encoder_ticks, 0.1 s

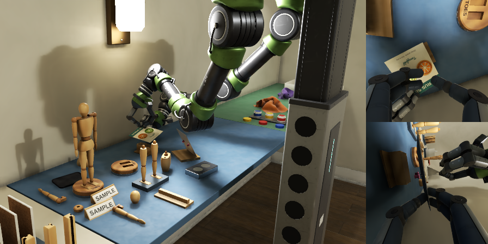R joints 1 36 43 44 -86 -102, 644 -20 90, -9 99 -9, -1 9 100, 0, tips 0 -7 145, 12 7 146, -12 8 146. L joints -27 26 87 -42 -105 -106, 598 45 121, 3 0 -100, 48 88 1, 13, tips 0 16 129, 12 -14 130, -12 -14 130. Torso joints 624. Base. Camera -389 1140 594, 55 -78 -29, -81 -58 3
2063,2459,2536,2554,1064,883,0,0,-7,145,12,7,146,-12,8,146,1745,2346,3036,1566,857,844,13,0,16,129,12,-14,130,-12,-14,130,624,0,0,2048

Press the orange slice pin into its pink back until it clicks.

2051,2493,2458,2549,1094,852,0,0,-2,143,12,3,145,-12,3,144,1732,2351,3009,1533,868,841,13,0,16,129,12,-14,130,-12,-14,130,624,0,0,2048
